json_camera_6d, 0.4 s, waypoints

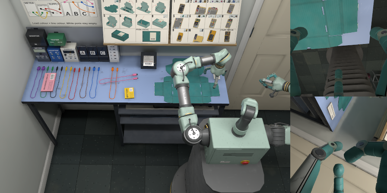R 744 -102 1773, -61 -26 74, -10 -91 -40, 10, tips 0 0 147, 16 10 109, -17 10 108. L 454 -123 1826, 1 47 89, 92 -35 18, 121, tips 0 69 147, 59 -34 147, -59 -34 147. Base. Camera 2421, -1 -57 -82
{"right": {"position": [0.744, -0.102, 1.773], "rotation": [-0.783, 0.321, -0.532, -0.098, -0.909, -0.404], "gripper": 0.010, "thumb": [0.000, 0.000, 0.147], "index": [0.016, 0.010, 0.109], "middle": [-0.017, 0.010, 0.108]}, "left": {"position": [0.454, -0.123, 1.826], "rotation": [-0.392, -0.814, 0.430, 0.920, -0.349, 0.178], "gripper": 0.121, "thumb": [0.000, 0.069, 0.147], "index": [0.059, -0.034, 0.147], "middle": [-0.059, -0.034, 0.147]}, "base": [0.000, 0.000, 0.000]}

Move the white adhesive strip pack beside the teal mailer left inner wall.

{"right": {"position": [0.744, -0.102, 1.773], "rotation": [-0.783, 0.322, -0.533, -0.098, -0.909, -0.405], "gripper": 0.010, "thumb": [0.000, 0.000, 0.147], "index": [0.016, 0.010, 0.109], "middle": [-0.017, 0.010, 0.109]}, "left": {"position": [0.489, -0.141, 1.894], "rotation": [-0.853, -0.499, 0.153, 0.522, -0.821, 0.232], "gripper": 0.092, "thumb": [0.000, 0.058, 0.147], "index": [0.043, -0.025, 0.147], "middle": [-0.043, -0.025, 0.147]}, "base": [0.000, 0.000, 0.000]}
